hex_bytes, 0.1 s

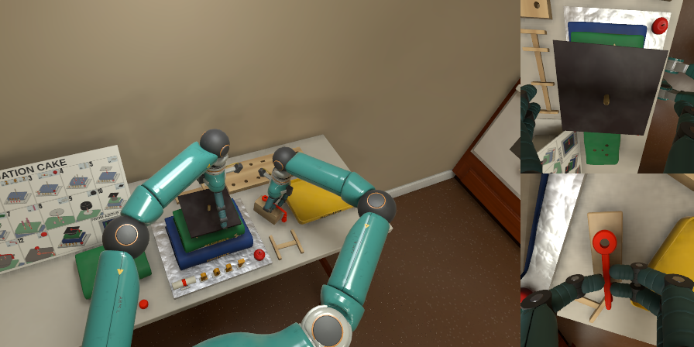R 164 1061 765, 1 100 0, 61 -1 79, 5, tips 0 -12 129, 12 10 130, -12 10 130. L -39 920 668, -1 100 -1, 41 0 -91, 126, tips 0 89 137, 12 -88 138, -12 -88 138. Base. Camera 1133, 8 76 65, 99 -11 0

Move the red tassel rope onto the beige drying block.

80080283D800800800FD7800800800800800800800800800800800800800800800000800800800800800800800800800800800800
